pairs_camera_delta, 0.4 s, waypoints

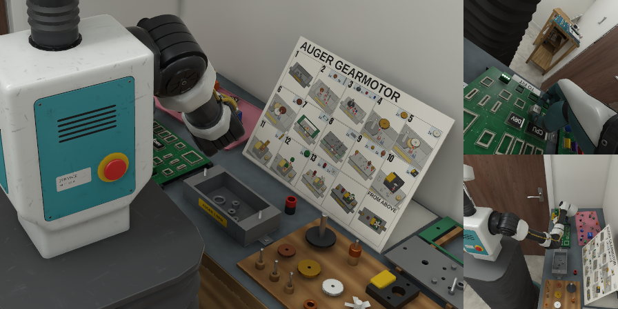R -217 -48 1754, -7 82 57, -77 32 -55, 10, tips 15 29 124, 15 64 125, 7 44 65, -10 42 57, -22 41 52. Base. Camera 1039, 6 -81 -58

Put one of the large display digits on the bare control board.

position x=+22 y=-30 z=+3 rotation rx=-1.0 ry=+11.7 rz=+8.3 grip=+3 thumb thumb_x=+0 thumb_y=-1 thumb_z=+0 index index_x=+0 index_y=+3 index_z=+0 middle middle_x=+0 middle_y=+0 middle_z=+5 ring ring_x=+0 ring_y=-2 ring_z=+8 little little_x=+1 little_y=-2 little_z=+6 | base forward=+0 left=+0 turn_left=+0.0
